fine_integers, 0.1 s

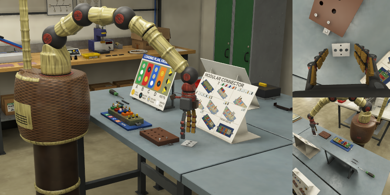R 282 -708 57, -1 1 -100, 96 29 0, 88. Base. Camera -1179 -1857 725, 69 67 -26, 70 -72 0
28161,-70787,5659,-18701,-25087,-72,8766,0,0,0

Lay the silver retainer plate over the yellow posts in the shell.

28205,-72027,5476,-19053,-24908,-56,8765,2,2,0
